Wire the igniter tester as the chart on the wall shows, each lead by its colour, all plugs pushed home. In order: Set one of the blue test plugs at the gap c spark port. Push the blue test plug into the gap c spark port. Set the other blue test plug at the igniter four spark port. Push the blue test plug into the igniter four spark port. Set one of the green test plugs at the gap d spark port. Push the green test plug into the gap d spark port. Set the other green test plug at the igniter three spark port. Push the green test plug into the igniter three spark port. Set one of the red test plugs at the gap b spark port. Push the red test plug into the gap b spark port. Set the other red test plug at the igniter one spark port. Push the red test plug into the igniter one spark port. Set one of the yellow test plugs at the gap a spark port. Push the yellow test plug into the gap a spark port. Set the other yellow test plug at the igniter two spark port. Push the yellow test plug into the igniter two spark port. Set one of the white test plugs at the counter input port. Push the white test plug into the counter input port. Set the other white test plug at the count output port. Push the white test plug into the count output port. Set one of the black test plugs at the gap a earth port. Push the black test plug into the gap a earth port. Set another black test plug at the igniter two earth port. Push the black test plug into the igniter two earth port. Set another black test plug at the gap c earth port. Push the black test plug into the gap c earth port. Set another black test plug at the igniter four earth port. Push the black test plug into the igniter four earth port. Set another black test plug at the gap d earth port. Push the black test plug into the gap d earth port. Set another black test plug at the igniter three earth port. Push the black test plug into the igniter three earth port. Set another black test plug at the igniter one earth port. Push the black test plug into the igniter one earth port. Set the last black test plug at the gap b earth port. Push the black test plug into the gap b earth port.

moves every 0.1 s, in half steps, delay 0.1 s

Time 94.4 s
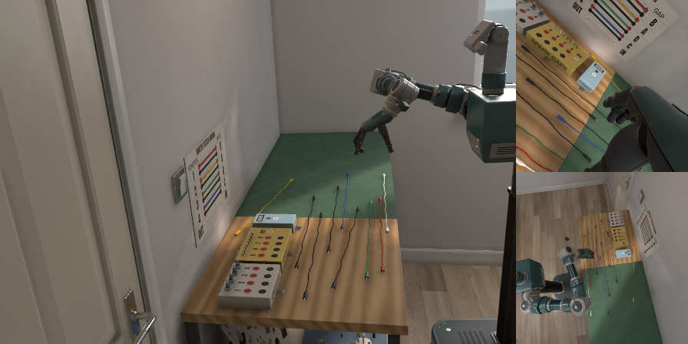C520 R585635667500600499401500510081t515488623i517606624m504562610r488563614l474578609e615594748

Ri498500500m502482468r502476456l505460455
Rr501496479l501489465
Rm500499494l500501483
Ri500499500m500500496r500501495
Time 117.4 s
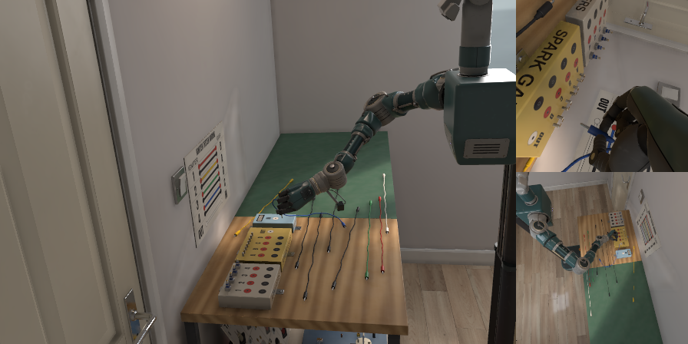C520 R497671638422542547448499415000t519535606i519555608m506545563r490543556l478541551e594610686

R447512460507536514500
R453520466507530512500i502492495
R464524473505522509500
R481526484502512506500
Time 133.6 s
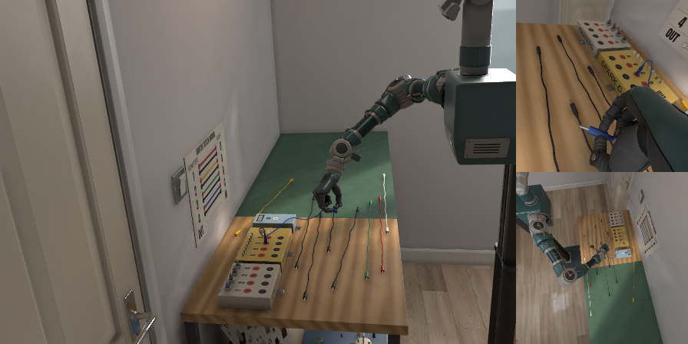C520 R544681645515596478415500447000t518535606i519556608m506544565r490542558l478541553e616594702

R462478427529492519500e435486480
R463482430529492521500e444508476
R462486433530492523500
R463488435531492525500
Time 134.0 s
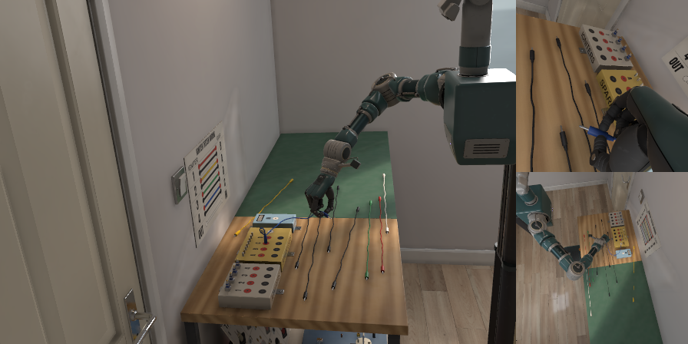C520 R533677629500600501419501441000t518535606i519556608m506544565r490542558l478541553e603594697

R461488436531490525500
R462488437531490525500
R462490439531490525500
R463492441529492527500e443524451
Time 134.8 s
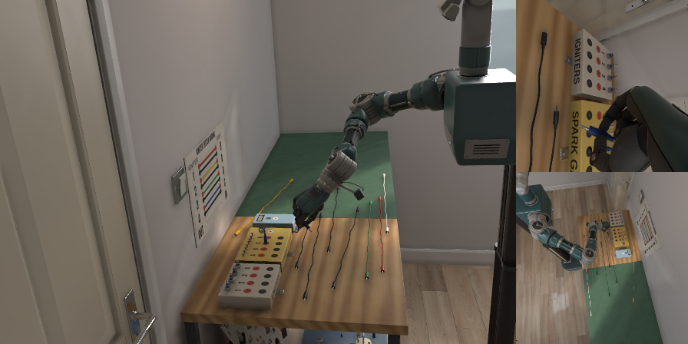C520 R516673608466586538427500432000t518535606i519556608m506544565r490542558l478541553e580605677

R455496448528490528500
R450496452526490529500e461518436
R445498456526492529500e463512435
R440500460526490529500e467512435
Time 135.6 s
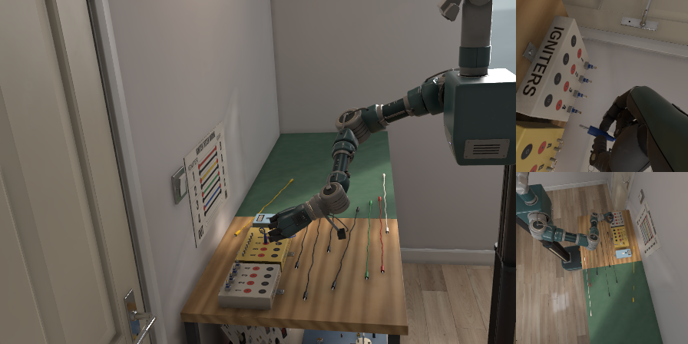C520 R487672592430544557436499423000t518535606i519555608m506545564r490542557l478541552e567612651

R438522489515494522500t500508496i501493496
R457532495509496514500t501508496i502492495m500500499r500501499
R478536498505496507500
R491534499501498504500i501493496
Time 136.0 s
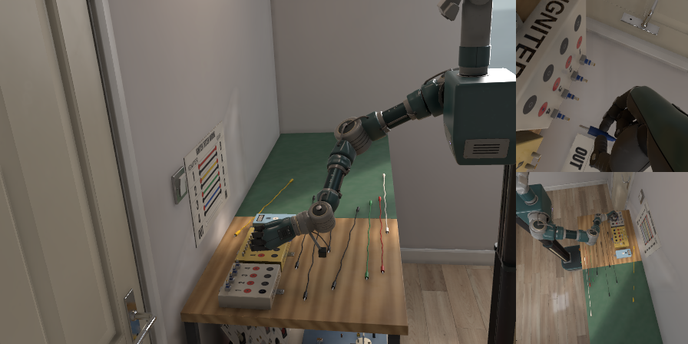C520 R477676591425532558439498421000t518535606i519555608m506545563r490543556l478542551e566617642

R499524498t501505498i500495497
Rt501503499i500496498
Rm500500501r500499501l501499501
Rm500500502
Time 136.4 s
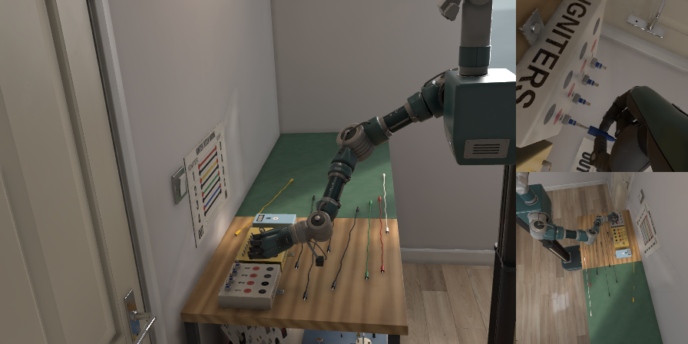C520 R477681591424531557439498421000t518535607i519555608m506545563r490543556l478542551e567619640

Rt500504498
R502502499
R502514499502500499500
R504524499504500499500
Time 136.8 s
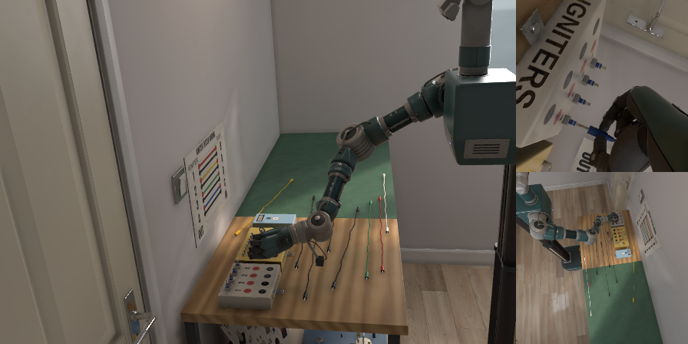C520 R477682591424531557439498421000t518535606i519555608m506545565r490542557l478541552e567620640

R503526497
R503524497
R502520499
R502516499
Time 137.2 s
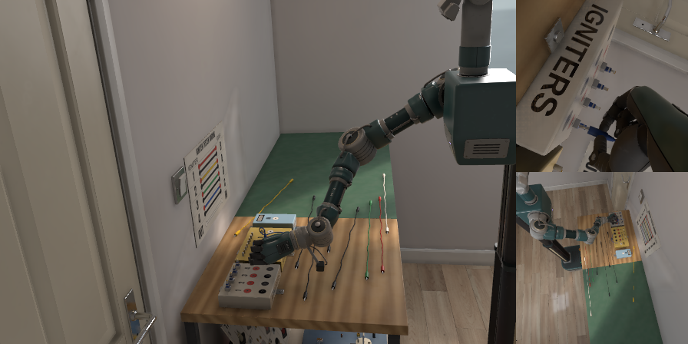C520 R477687591424531558439499421000t518535606i519555608m506545565r490542557l478541552e568623637

R501512497
R501508497
Re496496495
hold
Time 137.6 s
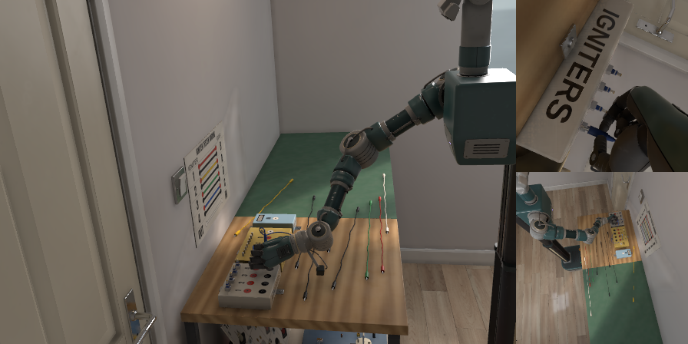C520 R477689591424531558439499420000t518535606i519555608m506545565r490542557l478541552e569624636

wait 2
Rt501505498m500499501r500500501l500500501
Rt501507497i501493496
R504504499t501509496i502492495m500500499r500501500l500501500
R504508499r500501499
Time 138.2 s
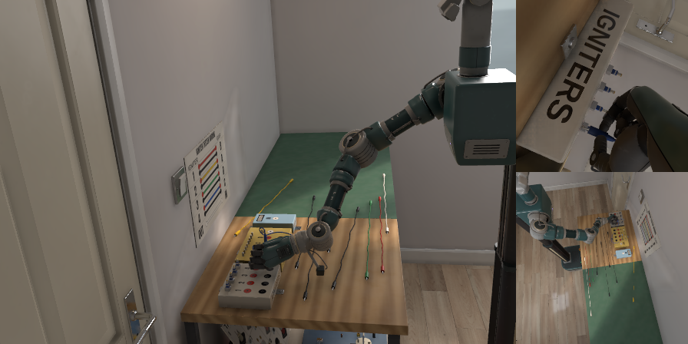C520 R477689591424531557439499420000t518535606i519555608m506544565r490542558l478541553e568623636

R504510499t501509495i502491494m500501498r500501498l500500499
R504510499t502511494i502489493l500500499
R502510499t503513493i502487492
R502510499t503515492i503486491
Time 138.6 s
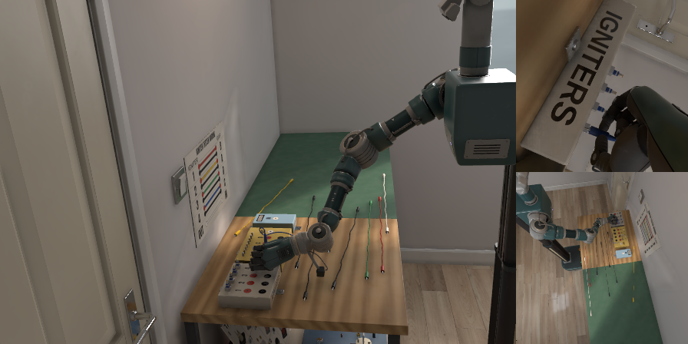C520 R477690591424531558439499421000t517536606i519555608m506545563r490543556l478542551e569624635

Rt503516491i504484490
R504506499t503518489i504483488
hold
hold
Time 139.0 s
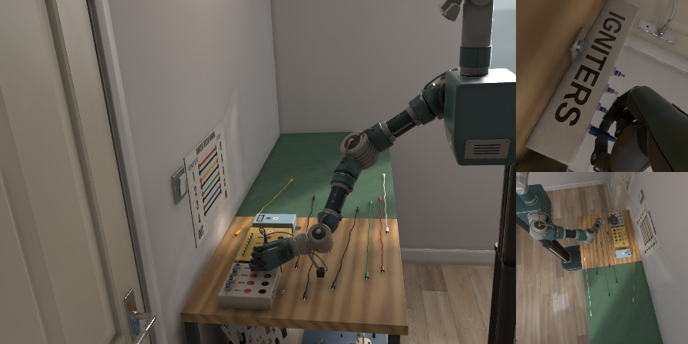C520 R477691591424531558439499421000t517536606i519555608m506545563r490543556l478542551e569625635

R502500499t502509496i502491495
R503494497t500499500i500499500
Ri500501500
R502494499t500498500i500502500
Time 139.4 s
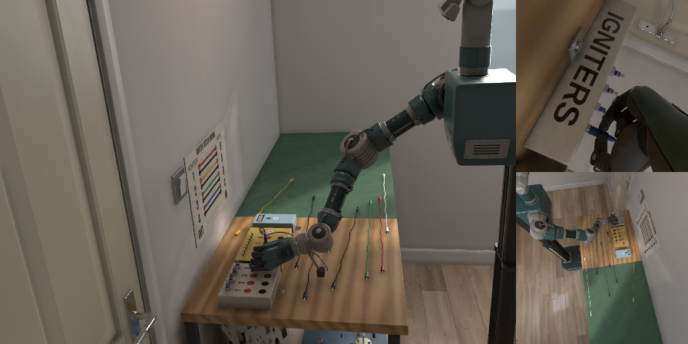C520 R477690591424531557439499421001t517535606i519556609m506545563r490543556l478542551e569624635

R500488500499500498500t500498500i500502499
R500480500497500497500t500497500i500502500
R500478500494500496500i499502500
R500482500493500494500t500499500i499503500m500499502r500499502l500499501
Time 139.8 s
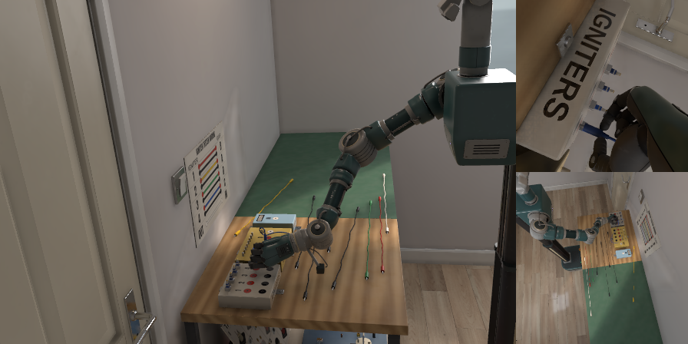C520 R477687592425535556439498420005t517532606i518559608m506545563r490543556l478542551e568622638

R500488500t500501500m500499506r500498503l501498503
Rr500497505l501498506
Rm500500506r500499506l500500504
Rt500503500i500497500m500500506r500499507l501499505
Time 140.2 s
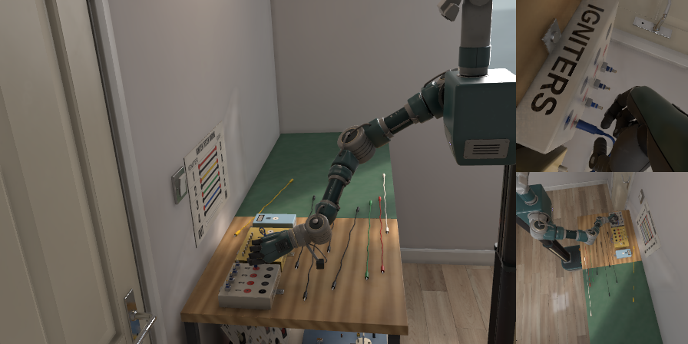C520 R477686592426536556439498421005t517533606i518561608m506544570r490540562l478540556e568621639

Rt500505500i500495500m500500505
Ri501495500
Ri501494500l500500501
R501498497i501495499
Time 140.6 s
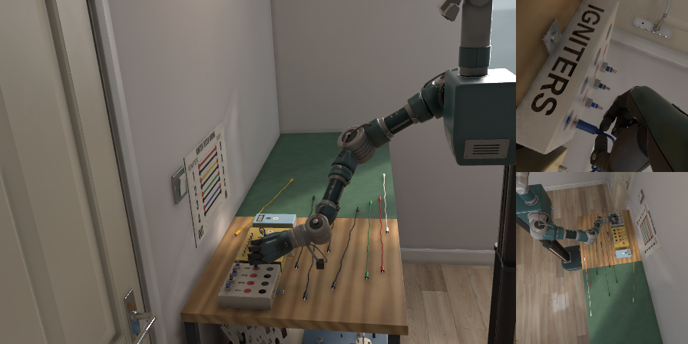C520 R477686592426536556439498421000t517537606i519555609m506544574r490540566l479539559e568621639

Rt500499500i500499499
Rt501504497i501493496m500500499r500500499l500500499
Rt502512492i503487491m500500497r500500497l501500497
Rt503517489i504483488
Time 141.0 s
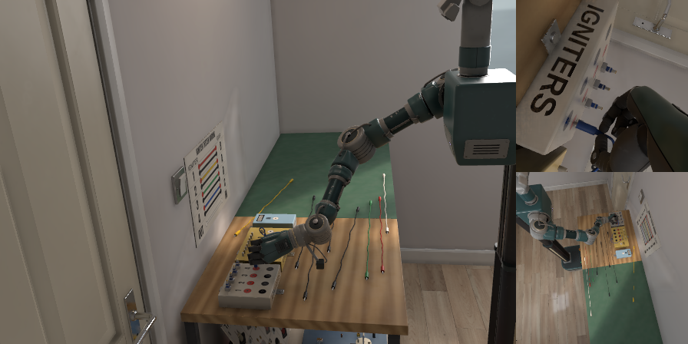C520 R477686592426536556439498421000t518537606i519553607m506544573r490540565l479539559e568621639

Rm500500497r500500497l501501497
Rt502517490m500500497r500500497l501500497
Rt502513493i503487493m500500497r500500497
Rt501508496i502491496m500500497r500500497l500500498
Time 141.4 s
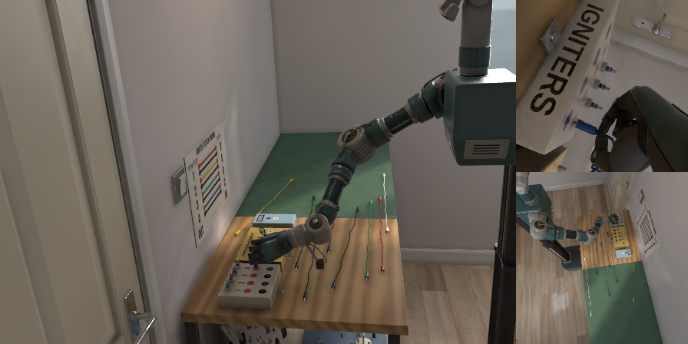C520 R476686592426536556439498421000t518538606i519552607m506544569r491540561l480539555e568621639

Ri502492496m500500497r500500497l500500498
R504506499i502492495m500500497l500500498
R504510499m500500497r500501498l500501498
R504516500t501510495i500489493m500500497
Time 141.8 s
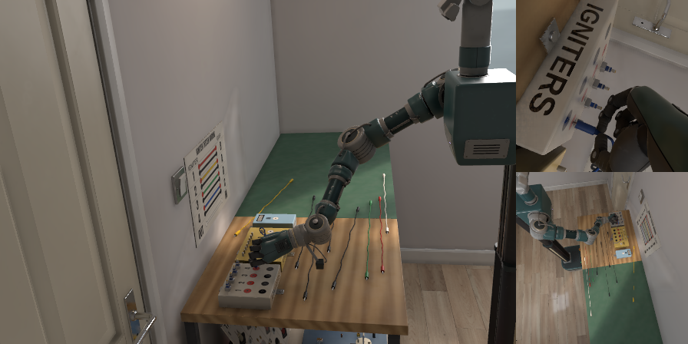C520 R476686592425536556439498421000t517538606i520553608m507544565r491540558l479540552e568621639

R504520500t502512494i501488492m500501498r499501499
R504522500t502514493i502486491r499501499l500501499
R504524500t503515491i503485489
R505526502t505517490i504483488r500501499l500501499
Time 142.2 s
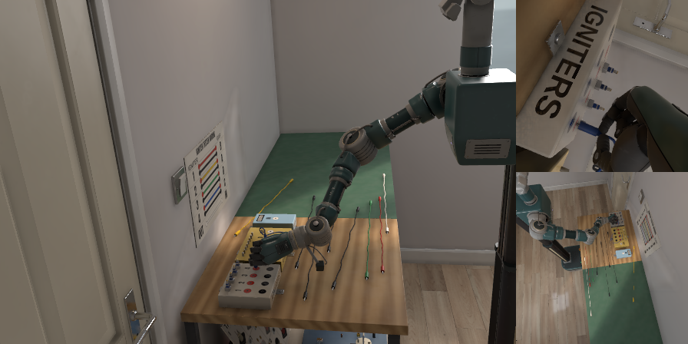C520 R476687592425535556439497421000t515538605i519553608m507545563r490541557l478541551e568622638

R507528502t505518489r500501499
R507530502
R505522502r500502499
hold
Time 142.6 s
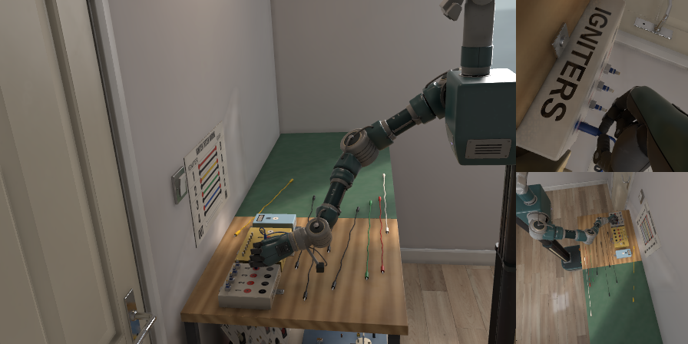C520 R477688592425535556439497421000t515538605i519553608m507545563r490543556l478542551e568623637

hold
R505516502t505515491i504485489r500500501l500500501
R505510502t503506497i501495495m500498503r500499502l501499503
R505504502t503496500i499507499m500500506r500498505l501498507e497494503
R504500500t503491503i499511500m500499507r500498508l500498504
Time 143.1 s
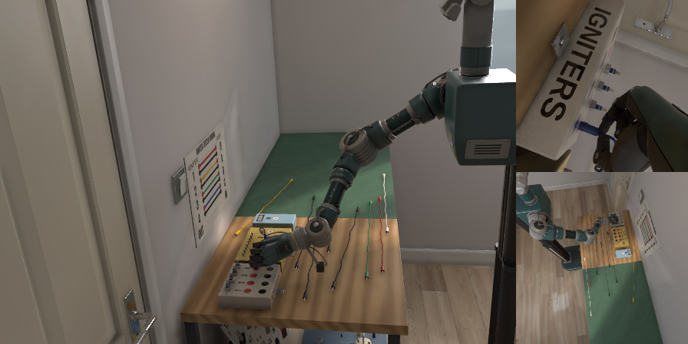C520 R477689592426536556439498421000t517537605i519556607m507544567r490542560l479540555e568623638

R511490494t502489504i498512501r500498507
R519474487t500493501i499508501m500500502l500500502
R525458482t500498499i500502500m500500504r500500502
R531448480500498500500i500499500
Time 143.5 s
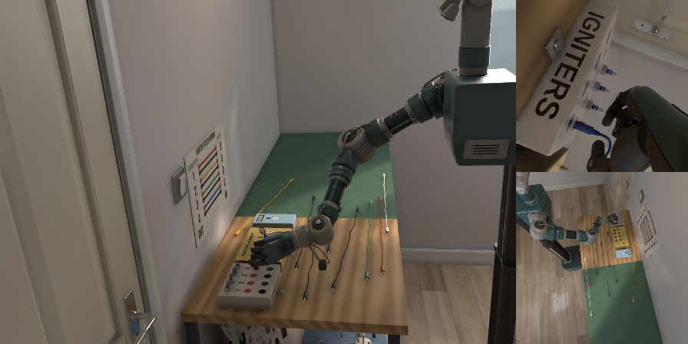C520 R480683590425536556439498420011t518529607i518566608m507543572r490540565l478539558e568620641

R539436485498492494500l500500502e491458546
R548428497496484489500e494440570
R562440528494476483500e510434601
R574460556492470479500e530436621
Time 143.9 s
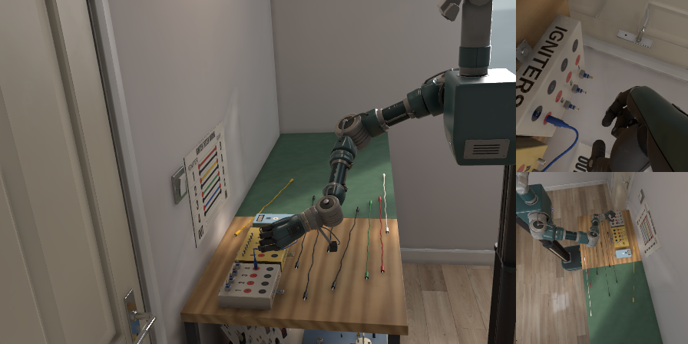C520 R491671591422545544450500413010t518529606i517565608m507543574r490540566l478539559e567610655

R576476572492468478500e546436624
R570484572492468478500
R563492571491468476500
R559496568493468475500
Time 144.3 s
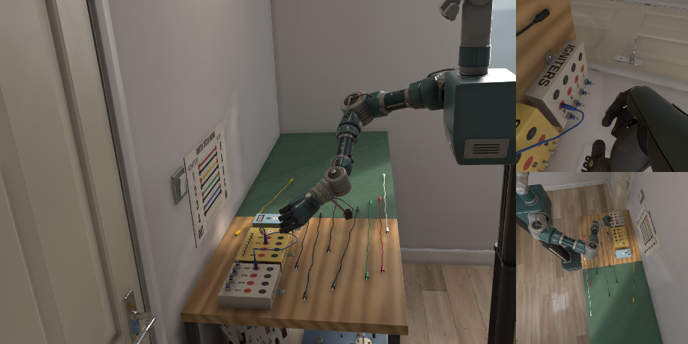C520 R504668604422558526469501405010t518529607i517565608m507543574r490540566l478539559e579598678

R557498566495468476500
R555498563497468475500
R553498561497468474500
R551500562498468473500
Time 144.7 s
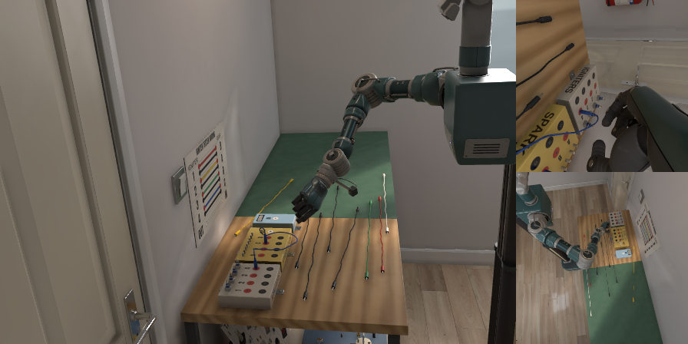C520 R517668618431572504494501400010t518529607i517565608m507543574r490540566l478539559e589585690

R549502563501468474500
R548502561502468476500
R548502559504468475500
R548502559505470474500e510458503
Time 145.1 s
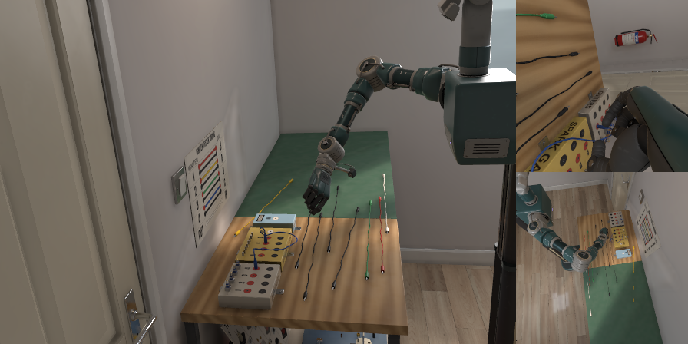C520 R527669629444583491517501402010t518529607i517565608m507543574r490540566l478539559e593572693

R546502560507470474500e513476506
R548506561507468474500e514494508
R548506561510468475500e508502505
R548508559512468476500e508506505
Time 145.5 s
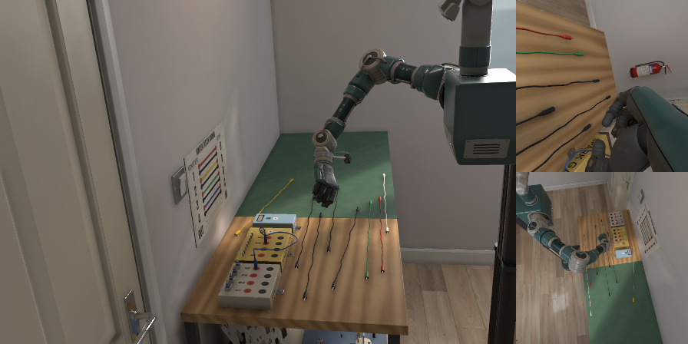C520 R536670639460590485536501407010t518529607i517565608m507543574r490540566l478539559e596569695

R545508558513468478500e509514507
R547508557513468478500e509518507
R548510559515468477500e507522506
R550510558515468477500e507526506
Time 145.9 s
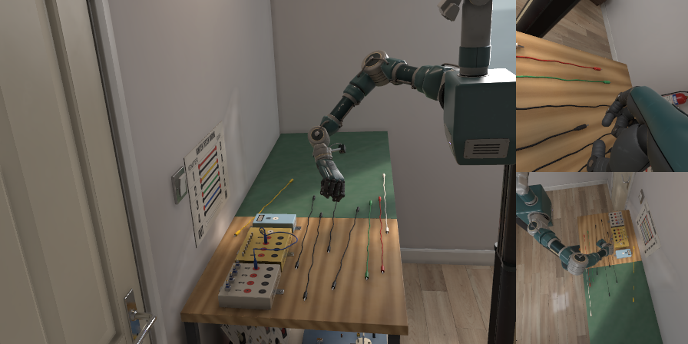C520 R546672651477596486557501418010t518529607i517565608m507543574r490540566l478539559e599572696

R550512558516468479500e508524505
R550512558519468482500e508522505
R550514560520468484500e509526507
R550514560520470484500e512524508
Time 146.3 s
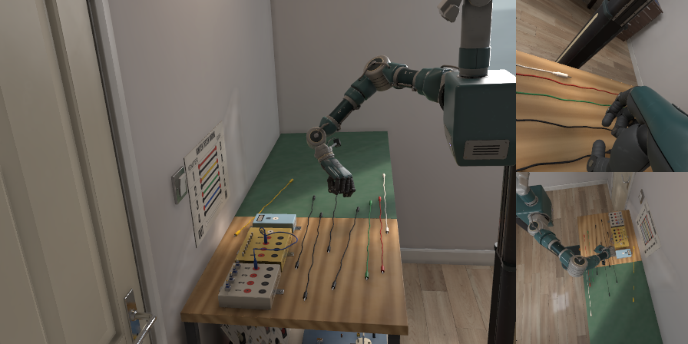C520 R557674664492600494574502433010t518529607i517565608m507543574r490540566l478539559e601577698

R552518560520470484500
R553518561520468486500
R553518563523468487500
R556522564524468489500
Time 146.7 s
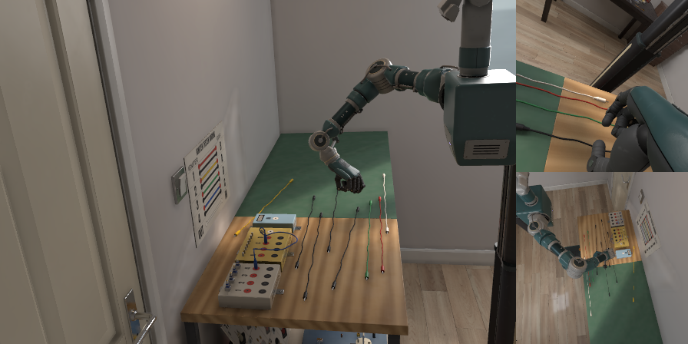C520 R569679678503600508587502452010t518529607i517565608m507543574r490540566l478539559e602579698

R559526568522468490500
R561530571522468492500
R561534573523470493500
R560536569521474494500
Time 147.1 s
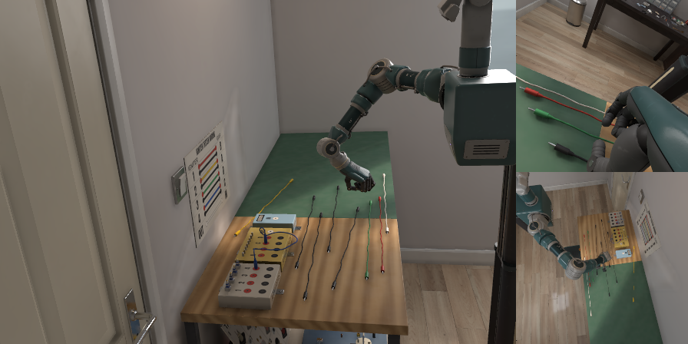C520 R581685694505597524596502473010t518529607i517565608m507543574r490540566l478539559e605580700

R551532556517480494500e577576523
R536524540511484496500e574570521
R527512533e547542512
R512504515
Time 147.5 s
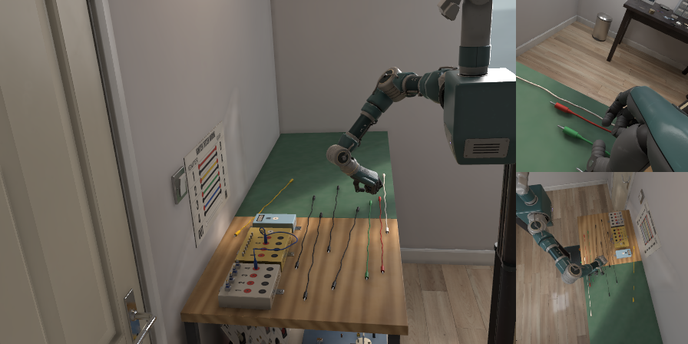C520 R589690704505594533599500484010t518529607i517565608m507543574r490540566l478539559e615589703

R497498497503500501500
hold
hold
R507516508500502500500
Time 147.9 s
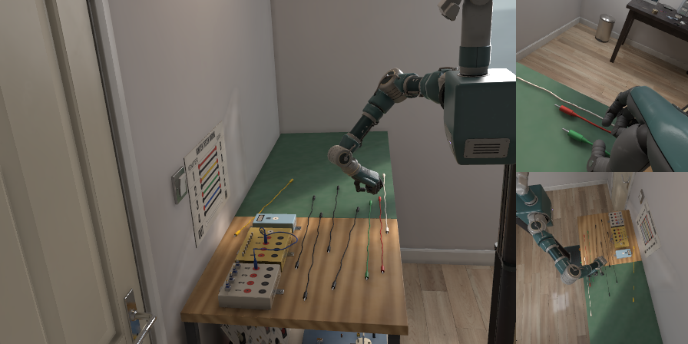C520 R589691704505594534599501484010t518529607i517565608m507543574r490540566l478539559e615589703

R513532519500506500500e501520497
R513542523500508500500e505532496
R511544519500510500500
R510542515501508502500
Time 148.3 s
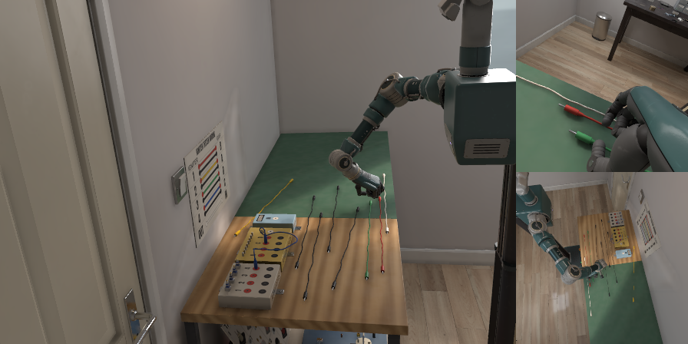C520 R591698708507594533598500479010t518529607i517565608m507543574r490540566l478539559e615594702

R508538510501506502500
R507532506
R506526504
R505520502
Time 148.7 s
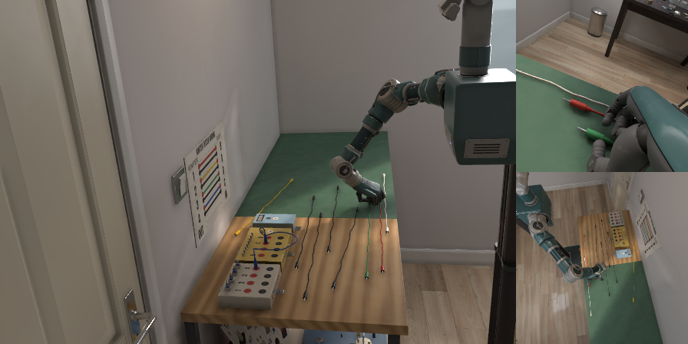C520 R592706711507594533597501476010t518529607i517565608m507543574r490540566l478539559e613599700

R502514499
hold
R501500497
hold
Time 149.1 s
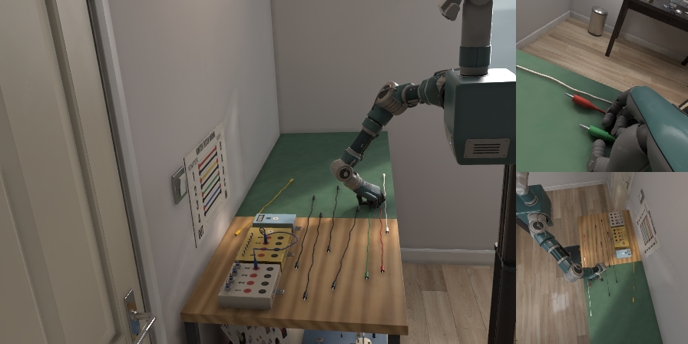C520 R592708711507594533597501476010t518529606i517565608m507543574r490540566l478539559e612600699

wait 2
Rt499501500
R501500497i500499500
Rt500504500i501495500
Rt500504500
Rt500504500i501495500
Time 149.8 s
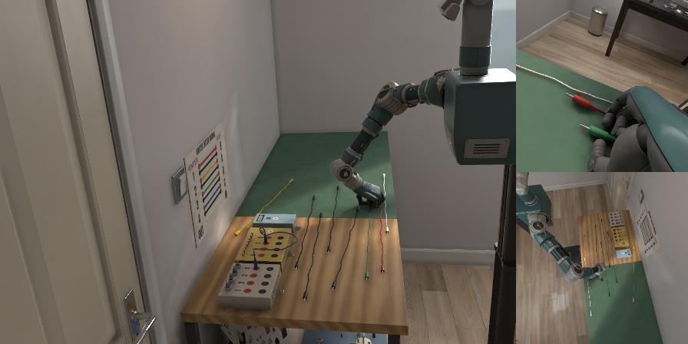C520 R592708711507594533597501476007t518531606i518563608m507543574r490540566l478539559e612600699

Ri501495500
Ri500495500
Rt500502500i500495500
Rt500503500i500497500
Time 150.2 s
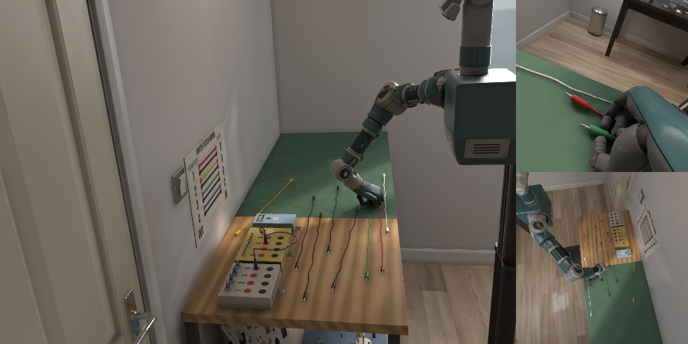C520 R592708711507594533597501476001t518534606i519558608m507543574r490540566l478539559e612600699

Rt500500499i500498499
Rt500503498i501495497m500500498r500500498l501500498
Rt500506497i501493496m500500497r500500497
Rm500500497l501500497
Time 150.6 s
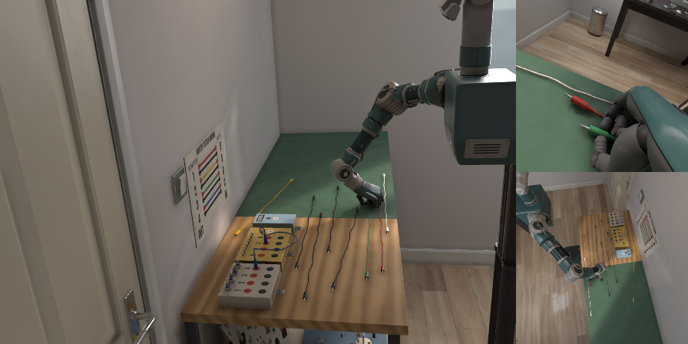C520 R592708711507594533597501476000t517535606i519556608m507543573r490540565l479539558e612600699

Rm500500497r500500497
Ri501494497m500500497r500500497l500500498
Rm500500497l500500498
Rm500500497r500500497l500501498
